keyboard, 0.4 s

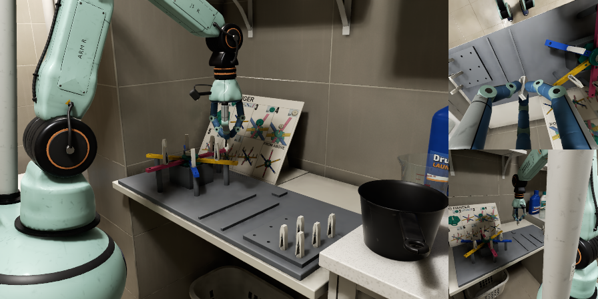R 2 251 1019, 1 100 -1, 9 1 100, 8, tips 0 -12 146, 10 6 145, -11 7 146. Base. Camera 479, -1 28 96, 100 2 0

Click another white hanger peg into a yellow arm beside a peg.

> a86 w78 q5 x8 middle -1 -1 0
